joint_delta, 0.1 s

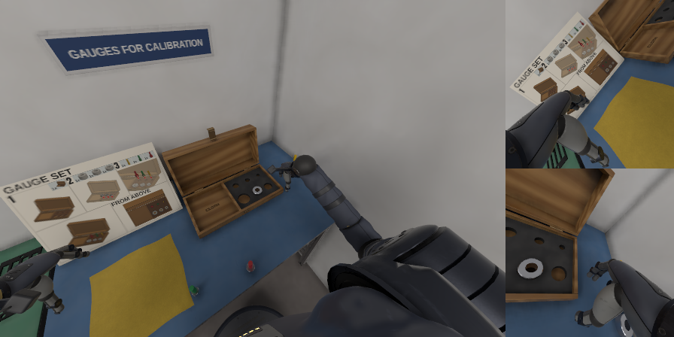R joints 5 34 2 112 17 -82 31, 500 -386 74, 0 0 -100, 93 -37 0, 69, tips 15 5 124, 24 89 125, 7 89 125, -10 40 66, -22 39 60. L joints -3 39 14 132 46 -89 5, 420 320 153, 0 0 -100, -97 24 0, 96, tips 15 12 123, 21 -106 124, 4 -106 125, -13 -107 122, -28 -104 102. Torso joints 790. Base. Camera 123 -36 644, 64 -32 -70, -45 -89 0

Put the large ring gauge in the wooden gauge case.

R478500542499471482546501i500500500m500500500r500500500l501500499 B500500500
